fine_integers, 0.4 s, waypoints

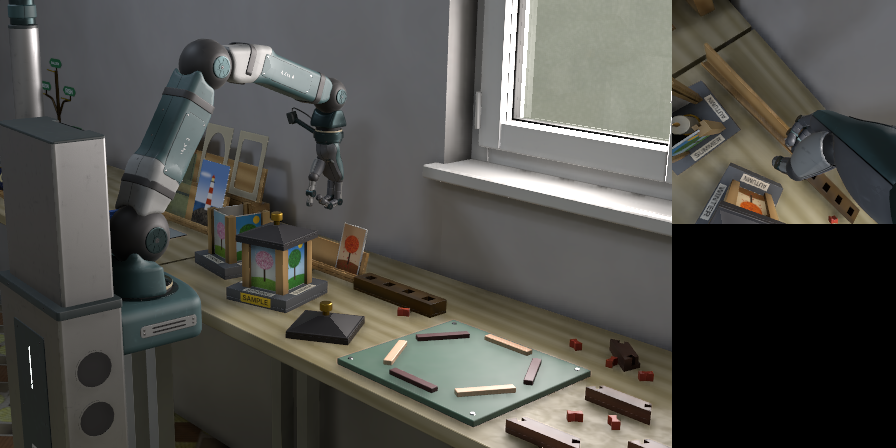R 531 100 169, -61 -6 -79, 79 7 -61, 9, tips 16 45 122, 23 67 97, 5 70 104. Base. Camera -761 -1630 710, 60 76 -26, 79 -62 1
53132,9974,16855,-17655,-19409,6607,858,1648,4501,12230,2250,6721,9748,479,6996,10377,0,0,0

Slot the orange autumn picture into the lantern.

59116,3648,15153,-17372,-19858,6647,853,1638,4492,12230,2250,6715,9753,479,6990,10383,-4,1,4
